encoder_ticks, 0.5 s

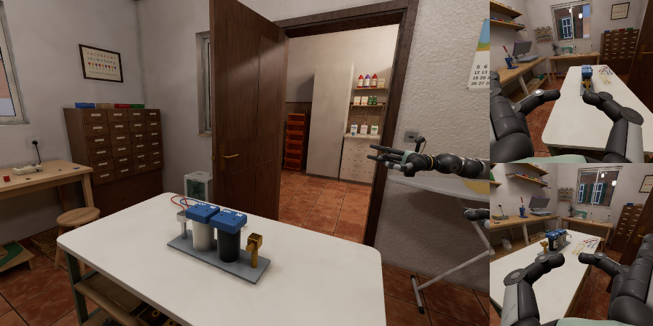R joints -35 18 -3 137 3 -10 93, 481 -215 338, 98 18 1, 18 -97 17, 19, tips 0 -19 129, 23 103 129, 0 18 130, -23 103 129. L joints -2 63 -62 136 61 -14 103, 479 225 335, 99 -17 0, -17 -97 -17, 31, tips 0 26 129, 23 -103 129, 0 -24 131, -23 -103 129. Torso joints 895. Base. Camera 802 661 521, 21 -95 -25, -98 -22 2
1647,2257,2012,3612,2084,1929,3104,19,0,-19,129,23,103,129,0,18,130,-23,103,129,2022,2765,1345,3599,2742,1887,3217,31,0,26,129,23,-103,129,0,-24,131,-23,-103,129,895,0,0,2048

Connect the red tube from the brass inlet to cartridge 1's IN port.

1648,2256,2010,3612,2084,1927,3102,19,0,-19,129,23,103,130,0,18,131,-23,103,130,2022,2766,1346,3598,2742,1887,3221,32,0,26,129,23,-103,129,0,-24,131,-23,-103,129,895,27,-159,2185
